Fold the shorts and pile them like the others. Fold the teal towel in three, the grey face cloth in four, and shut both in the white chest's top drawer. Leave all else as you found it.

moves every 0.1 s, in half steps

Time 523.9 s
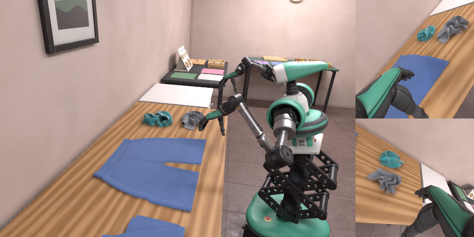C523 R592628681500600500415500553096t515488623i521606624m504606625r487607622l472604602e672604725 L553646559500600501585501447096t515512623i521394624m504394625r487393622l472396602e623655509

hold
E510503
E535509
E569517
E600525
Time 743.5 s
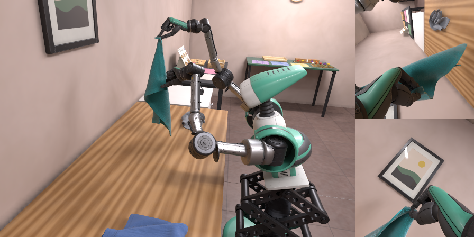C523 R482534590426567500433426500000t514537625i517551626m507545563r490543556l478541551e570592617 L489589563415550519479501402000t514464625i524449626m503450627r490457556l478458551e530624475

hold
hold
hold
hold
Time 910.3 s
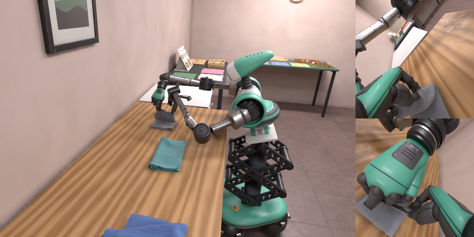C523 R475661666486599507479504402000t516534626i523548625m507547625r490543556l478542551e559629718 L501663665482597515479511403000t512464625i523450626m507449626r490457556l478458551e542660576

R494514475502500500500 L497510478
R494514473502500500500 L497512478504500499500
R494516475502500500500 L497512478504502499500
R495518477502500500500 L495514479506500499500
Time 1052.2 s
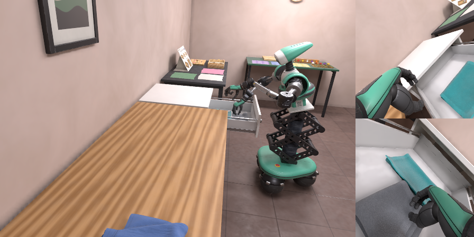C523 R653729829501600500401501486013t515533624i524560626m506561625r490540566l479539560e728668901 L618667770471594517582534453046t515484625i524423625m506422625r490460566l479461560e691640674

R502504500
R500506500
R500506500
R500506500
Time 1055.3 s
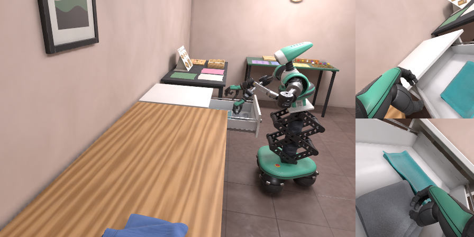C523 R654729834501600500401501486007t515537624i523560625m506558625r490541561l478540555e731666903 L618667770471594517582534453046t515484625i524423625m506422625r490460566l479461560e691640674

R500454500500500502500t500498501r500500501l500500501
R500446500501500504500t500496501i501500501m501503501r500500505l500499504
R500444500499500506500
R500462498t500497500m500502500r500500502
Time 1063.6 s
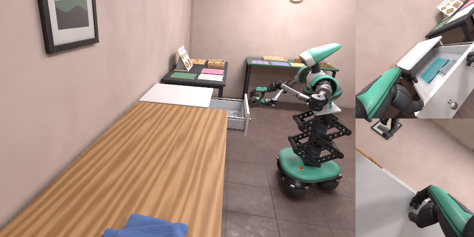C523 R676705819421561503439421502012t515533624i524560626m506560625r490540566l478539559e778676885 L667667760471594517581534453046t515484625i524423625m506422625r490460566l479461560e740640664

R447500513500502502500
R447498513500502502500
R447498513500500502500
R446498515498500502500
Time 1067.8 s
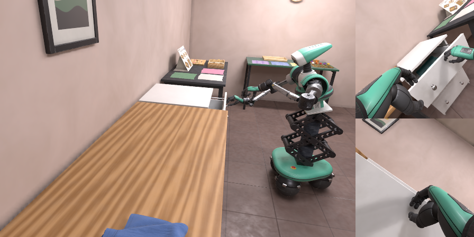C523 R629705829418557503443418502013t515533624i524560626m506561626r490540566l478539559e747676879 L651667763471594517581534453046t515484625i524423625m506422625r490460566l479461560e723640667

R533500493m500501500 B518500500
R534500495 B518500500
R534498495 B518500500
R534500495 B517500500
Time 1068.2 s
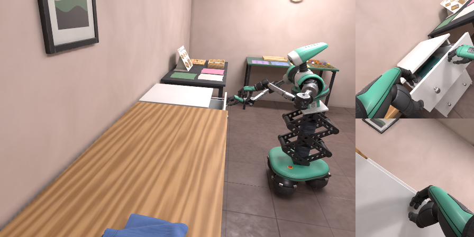C523 R629705829418557503443418502013t515533624i524560626m506560625r490540566l478539559e744677883 L643667764471594517581534453046t515484625i524423625m506422625r490460566l479461560e716640669

R531500494e513496514 B517500500
R532498496 B516500500
R529498494 B516500500
R527500494 B515500500
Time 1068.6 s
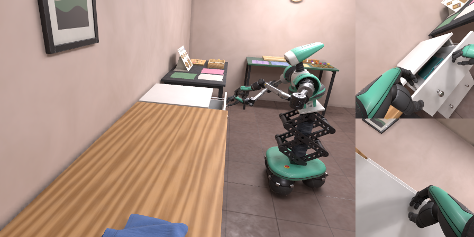C523 R629705829418557503443418502013t515533624i524560626m506561625r490540566l478539559e740677886 L637667766471594517581534453046t515484625i524423625m506422625r490460566l479461560e710640670

R525500495 B514500500
R524500497 B513500500
R522500498 B512500500
R518500496 B510500500
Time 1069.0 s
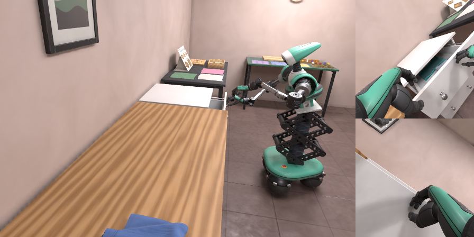C523 R629705829418557503443418502013t515533624i524560626m506560625r490540566l478539559e738677889 L632667767471594517581534453046t515484625i524423625m506422625r490460566l479461560e704640671

R514500497 B508500500
R512500498m500502500 B507500500
R510500500 B506500500
R506500499 B505500500
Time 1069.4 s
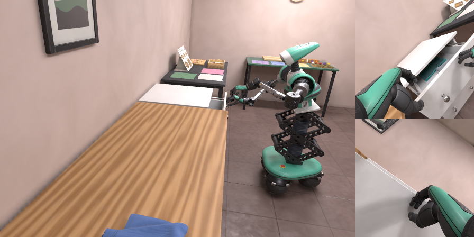C523 R629705829418557503443418502013t515533624i524560626m506560625r490540566l478539559e737677890 L629667767471594517581534453046t515484625i524423625m506422625r490460566l479461560e701640672

R504500499m500503501
hold
R498500502
hold
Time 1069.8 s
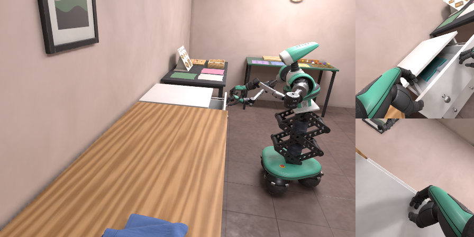C523 R629705829418557503443418502013t515533624i524560626m506561625r490540566l478539559e736677890 L628667768471594517581534453046t515484625i524423625m506422625r490460566l479461560e701640672

Rm501503501
hold
Rm500503502
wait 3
R488500502
R476500505
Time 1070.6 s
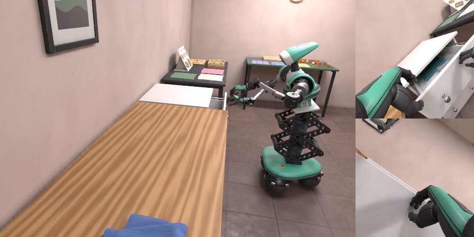C523 R629705829418557503443418502012t515533624i524560626m506560625r490540566l478539559e736677890 L628667768471594517581534453046t515484625i524423625m506422625r490460566l479461560e701640672

R465500507
R457502511
R455502511
R453502509m500506502
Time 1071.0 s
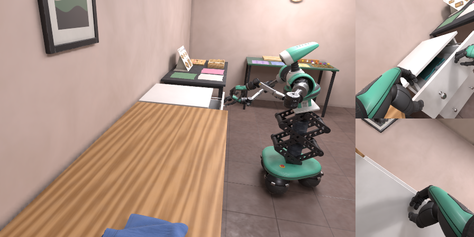C523 R622705830418557503443418502012t515533624i524560626m506560625r490540566l478539559e733678888 L628667768471594517581534453046t515484625i524423625m506422625r490460566l479461560e701640672

R453502509
R453502509
R453500509e473492487
R451500510m501505501e471490487
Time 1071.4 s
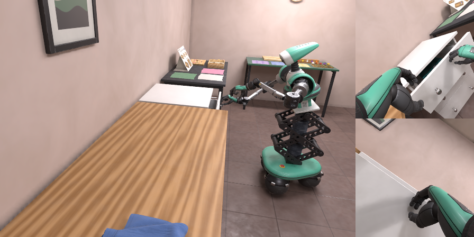C523 R614705832418557503443418502013t515533624i524560626m506560625r490540566l478539559e729677886 L628667768470594517581534453046t515484625i524423625m506422625r490460566l479461560e701640672

R451500510
R453502509m501506502
R457500509
R459500508m500506502
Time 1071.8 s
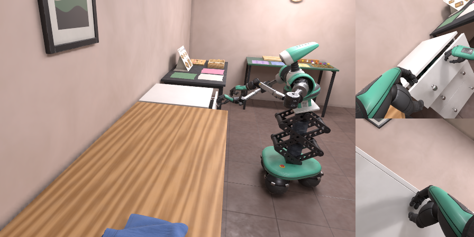C523 R606705834418557503443418502013t515533624i524560626m507560625r490540566l478539559e724677882 L628667768471594517581534453046t515484625i524423625m506422625r490460566l479461560e701640672

R461500508
R464500505
R475500505
hold
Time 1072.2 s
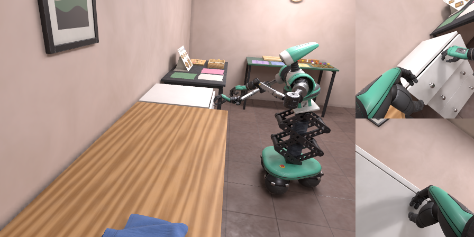C523 R600705835418557503443418502013t515533624i524560626m506561625r490540566l478539559e721676880 L628667768471594517581534453046t515484625i524423625m506422625r490460566l479461560e701640672

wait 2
R494498501
R492498502
R488500502
R484500503
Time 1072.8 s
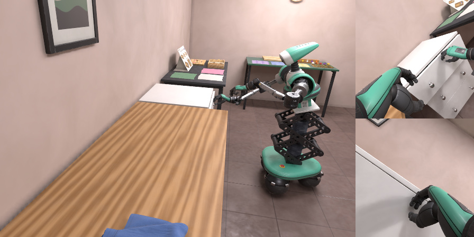C523 R599705835418557503443418502013t515533624i524560626m506560625r490540566l478539559e721676879 L628666768471594517581534453046t515484625i524423625m506422625r490460566l479461560e701640672

R484500503
R484500503
R486500503m501506503
R484500503
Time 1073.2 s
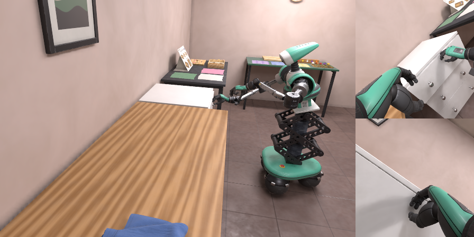C523 R597705835418557503443418502013t515533624i524560626m506560625r490540566l478539559e720676878 L628667768471594517581534453046t515484625i524423625m506422625r490460566l479461560e701640672

R484500501
R484500501m500506502
R486500501
R486500503
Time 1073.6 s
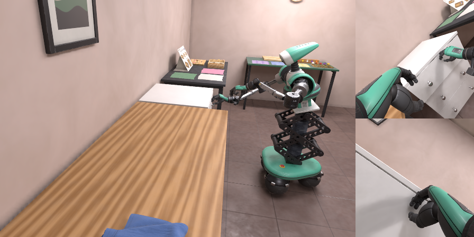C523 R595705836418557503443418502013t515533624i524560626m506561626r490540566l478539559e718676877 L628667768471594517581534453046t515484625i524423625m506422625r490460566l479461560e701640672

R486500503
R486498503
R486498501e489492494
R488498500e489492496
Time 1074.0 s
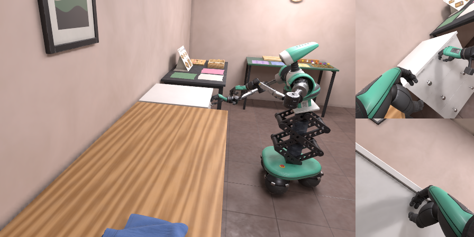C523 R593705836418557503443418502014t515533624i524560626m506562626r490540566l478539559e717675876 L628667768471594517581534453046t515484625i524423625m506422625r490460566l479461560e701640672

R488498502e491494494
R486498503m500503501e491496494
R484498503
R480498504m500505501
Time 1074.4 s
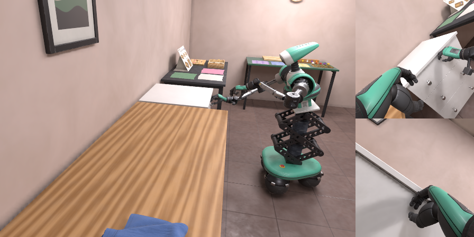C523 R592705836418557503443418502012t515533624i524560626m506560626r490540566l478539559e716675875 L628666768470594517581534453046t515484625i524423625m506422625r490460566l479461560e701640672

R479498506
R500500502500500498500m501508501 L498502500
Rm501510502
Rm501509501
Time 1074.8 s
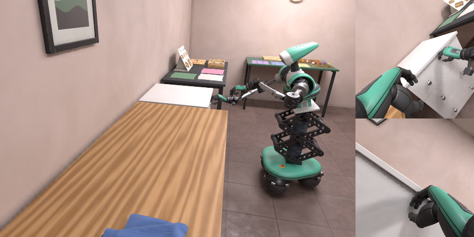C523 R592706836417556504444417502013t515533624i524560626m507561625r490540566l478539559e716675875 L628667768471594517581534453046t515484625i524423625m506422625r490460566l479461560e701640672

Rm500506501
hold
hold
R500498500499500496500
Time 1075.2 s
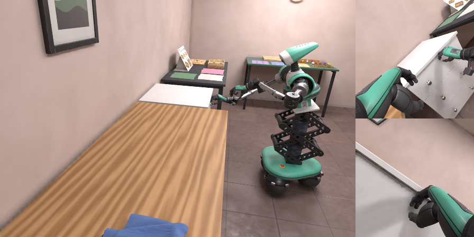C523 R592706836418557503444417502013t515533624i524560626m506562625r490540566l478539559e716675875 L628667768471594517581534453046t515484625i524423625m506422625r490460566l479461560e701640672

R504502499m500505502
R504506499499500496500
R502512500m500502501
R500516500m500500501
